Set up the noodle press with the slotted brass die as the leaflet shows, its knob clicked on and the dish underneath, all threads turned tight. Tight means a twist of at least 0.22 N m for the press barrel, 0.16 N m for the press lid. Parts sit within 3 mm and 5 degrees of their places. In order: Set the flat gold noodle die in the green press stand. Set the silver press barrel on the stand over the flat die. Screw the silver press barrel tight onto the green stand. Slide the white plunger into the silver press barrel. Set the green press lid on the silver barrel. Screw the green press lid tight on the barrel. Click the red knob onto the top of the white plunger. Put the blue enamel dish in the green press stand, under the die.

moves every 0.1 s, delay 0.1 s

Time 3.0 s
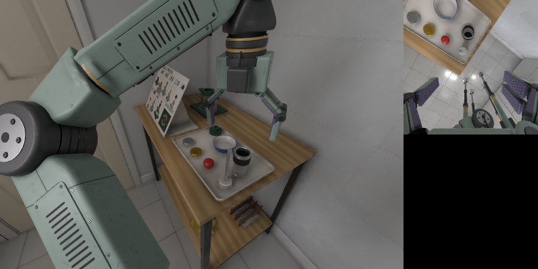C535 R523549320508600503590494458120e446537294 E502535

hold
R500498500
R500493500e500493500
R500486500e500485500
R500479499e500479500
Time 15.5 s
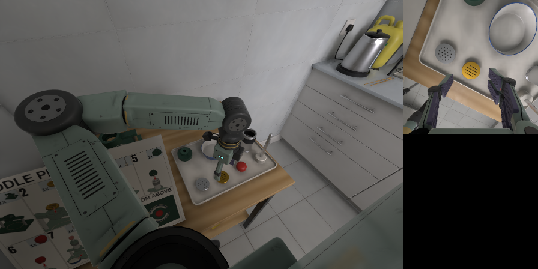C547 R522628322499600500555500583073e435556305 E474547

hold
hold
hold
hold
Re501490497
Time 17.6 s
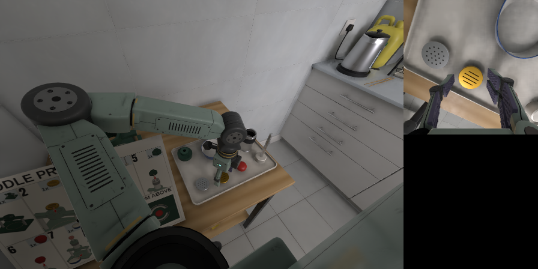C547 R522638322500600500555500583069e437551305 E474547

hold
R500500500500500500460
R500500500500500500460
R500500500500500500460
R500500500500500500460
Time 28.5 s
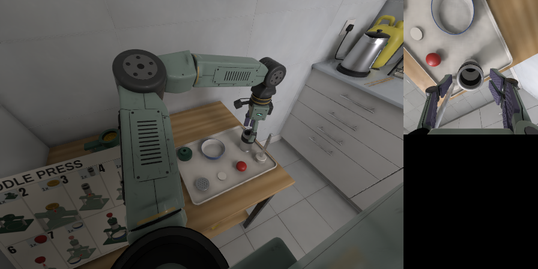C547 R552620361500600500513500599077e471546322 E474547

R500517500
R500512500
R500509500
R500505500
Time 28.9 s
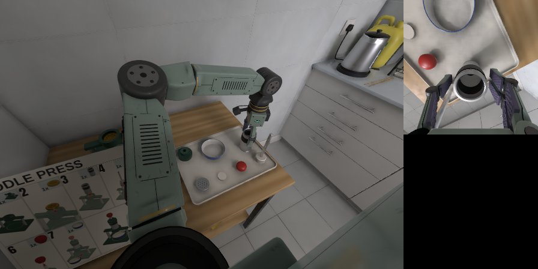C547 R552626361500600500513500599077e471549324 E474547

hold
hold
hold
R500500500500500500474
hold
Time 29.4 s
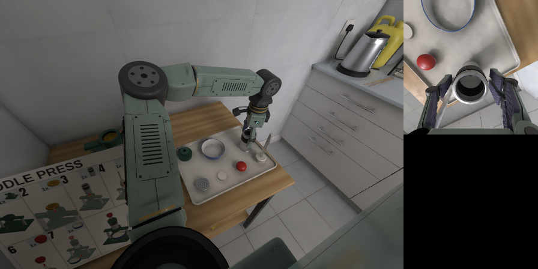C547 R552626361500600500513500599076e471549324 E474547

hold
hold
hold
hold
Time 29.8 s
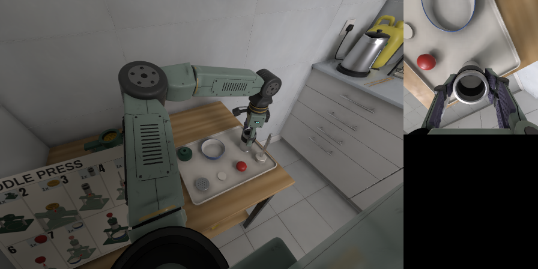C547 R552626361500600500513500599058e471549324 E474547

hold
hold
R500500500500500500490
hold
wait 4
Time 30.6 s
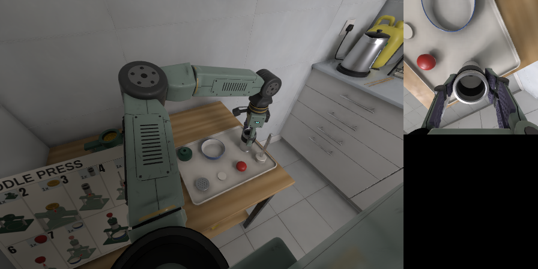C547 R552626361500600500513500599058e471549324 E474547

hold
R499491500
R495481500502499499500
R482474499507497499500e475496490
R466471498512494499500e457502484
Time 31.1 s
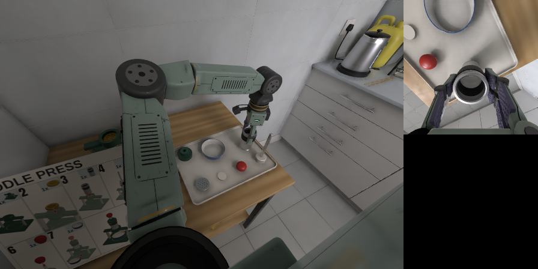C547 R550621360501600503512497599058e466547321 E474547

R455474498515491499500e449506479
R450477498517489499500e448504473
R448480498517488498500e447506468
R450482497515489498500e451516470
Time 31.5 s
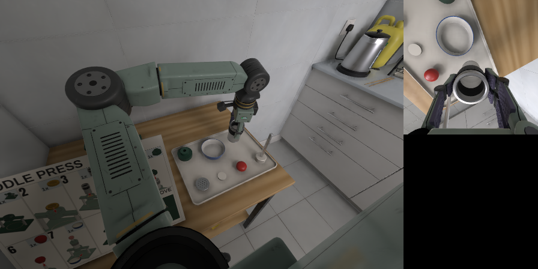C547 R531610360500596526498474596058e443549310 E474547

R463486498510492498500e465548488
R475491499506494499500e481568503
R481495500504494499500e492564506
R482495500505494499500e495547501
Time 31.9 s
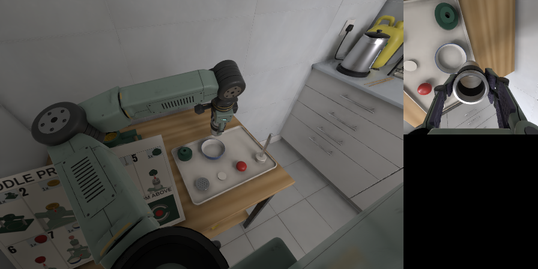C547 R517605359500592540486460591058e433567307 E474547

R498499500500500500500
hold
R499499500
hold
